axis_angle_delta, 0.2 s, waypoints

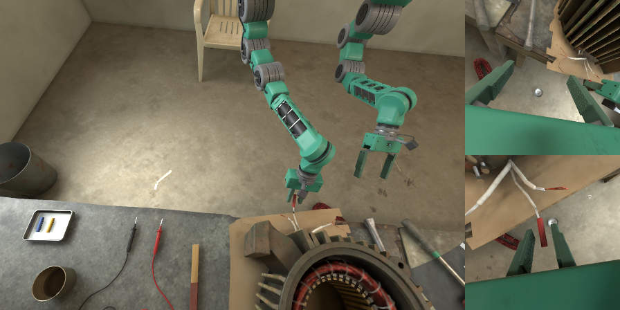R 659 -28 38, 38 -3 -93, -7 -100 0, 31. L 575 213 152, 71 -4 -70, 13 -97 19, 104. Base. Camera 892 -284 788, -48 2 -88, -7 100 6

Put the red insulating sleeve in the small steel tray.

right position: 0.0 0.0 0.0; rotation: -0.09 0.12 -0.99 0.5; gripper: 0.8
left position: 0.0 0.0 0.0
base: 0.0 0.0 0.0
